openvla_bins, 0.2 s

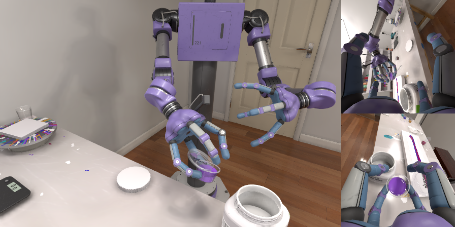R 113 139 640, 55 75 -36, -84 48 -26, 76, tips 0 -47 179, 47 0 179, 1 48 179, -48 -1 179. L 281 3 841, -96 26 9, 11 6 99, 195, tips 0 110 179, 110 0 179, 0 -111 179, -110 0 179. Camera 637, 1 -90 -43

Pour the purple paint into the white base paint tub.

161 132 112 127 118 130 80 128 128 128 128 128 128 128 127 128 128 128 128 128 128 128 128 128 128 255 128 128 128 128 128 128 128 128 128 128 128 128
